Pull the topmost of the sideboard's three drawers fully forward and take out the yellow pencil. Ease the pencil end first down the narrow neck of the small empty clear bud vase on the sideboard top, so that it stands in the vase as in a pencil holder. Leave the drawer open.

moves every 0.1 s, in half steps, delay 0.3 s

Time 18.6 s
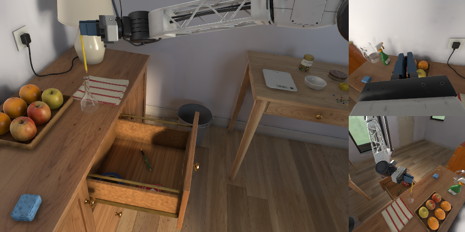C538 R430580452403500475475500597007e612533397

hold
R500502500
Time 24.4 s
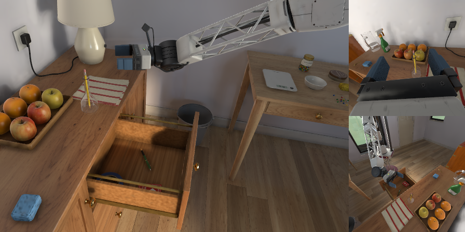C538 R458604455403500476476500597094e624527398

done
